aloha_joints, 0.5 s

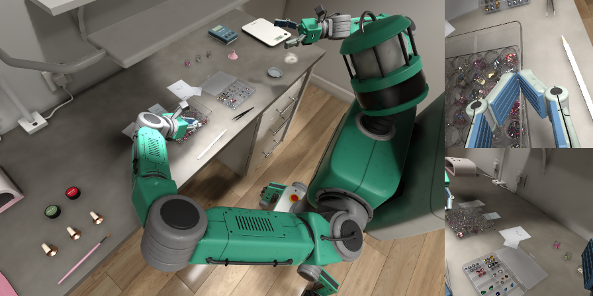R joints 156 84 49 143 -121 -23 -128, 426 -242 266, 76 65 -7, 65 -76 1, 116. L joints 118 40 53 93 -9 -50 95, 531 127 75, -9 -82 -57, -99 11 0, 2. Torso joints 67. Base. Camera 164 592 749, 27 -52 -81, -84 -53 6
[2.066, 0.695, 0.925, 1.619, -0.161, -0.877, 1.663, 0.02, 2.719, 1.469, 0.849, 2.503, -2.115, -0.399, -2.228, 1.00, 0.067, 0.000, 0.000, 0.000]

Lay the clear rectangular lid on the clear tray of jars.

[2.033, 0.685, 0.909, 1.633, -0.165, -0.826, 1.640, 0.00, 2.718, 1.469, 0.848, 2.503, -2.115, -0.399, -2.228, 1.00, 0.067, 0.000, 0.000, 0.000]
